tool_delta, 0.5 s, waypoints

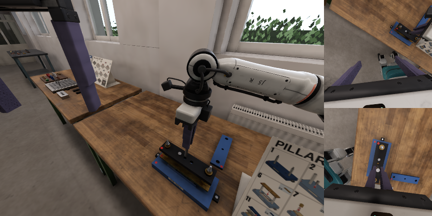R 88 322 272, 0 100 0, 57 0 82, 14. L -183 98 165, 0 100 0, 100 0 2, 128. Base. Camera 527, 0 55 84, 100 0 0

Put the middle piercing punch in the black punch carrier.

R501500520500500500486 L500500500 B500500500
